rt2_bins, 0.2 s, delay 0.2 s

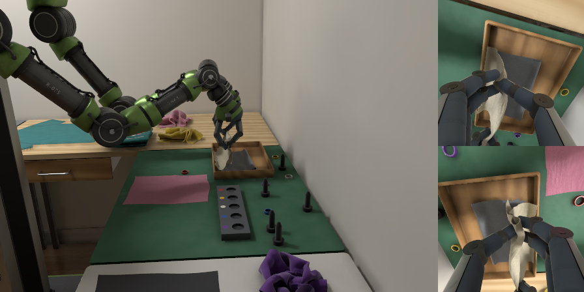R 674 44 98, 1 0 -100, -100 1 -1, 0, tips 0 2 142, 12 15 145, -12 13 146. L 681 191 103, 0 0 -100, 99 15 0, 0, tips 0 -10 139, 12 -24 145, -12 -22 145. Base. Camera 589 -1149 509, 4 94 -33, 100 -5 -2

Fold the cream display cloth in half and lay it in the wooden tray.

0 120 128 141 128 128 128 255 128 128 128 128 128 128 128 128 128 120 128 141 128 128 129 255 128 128 128 128 128 128 128 128 128 128 128 128
